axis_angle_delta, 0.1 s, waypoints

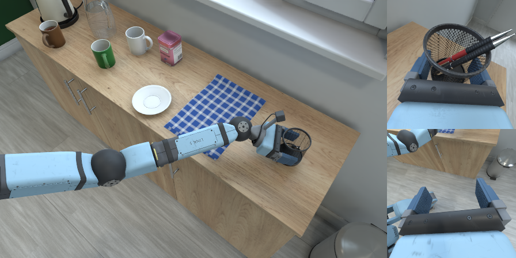R 465 -27 1033, 32 76 -56, 93 -37 2, 94. L 926 438 810, 90 -35 -26, -36 -93 0, 79. Camera 592 30 1557, 4 57 -82, 99 -10 -2

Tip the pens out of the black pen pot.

right position: 0.0 0.0 0.0
left position: -0.2 0.1 0.5; rotation: -0.74 0.59 0.33 4.5; gripper: 7.1
